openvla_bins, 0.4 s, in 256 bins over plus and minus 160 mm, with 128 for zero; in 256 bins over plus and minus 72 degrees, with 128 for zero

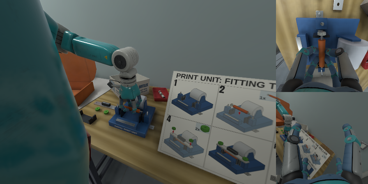R 385 -70 -57, -21 -38 90, 92 24 32, 126, tips 0 -73 123, 72 0 123, 0 72 123, -72 0 123. L -29 74 413, 5 84 54, -39 -48 78, 19, tips 0 16 122, 17 0 122, 0 -17 123, -16 0 122. Base. Head 54 27. Camera 334, 0 -89 -46

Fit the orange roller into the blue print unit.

128 128 128 128 128 128 255 128 128 128 128 128 128 128 128 128 128 128 128 128 141 134 128 128 128 9 128 128 128 128 128 128 128 128 127 127 128 128 128 128 128 128 128
